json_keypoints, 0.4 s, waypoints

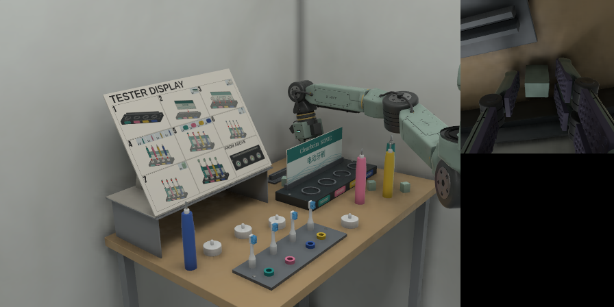R 788 -263 875, -25 6 -97, -23 -97 0, 35. Base. Camera -83 1053 1442, 66 -69 -31, -73 -68 -4
{"arm": {"points": [818.6, -270.3, 991.2, 794.4, -236.5, 875.3, 781.7, -290.2, 875.4]}, "base": [0.0, 0.0, 0.000]}

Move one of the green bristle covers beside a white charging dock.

{"arm": {"points": [818.5, -270.2, 991.3, 790.4, -253.6, 875.4, 785.8, -273.0, 875.4]}}
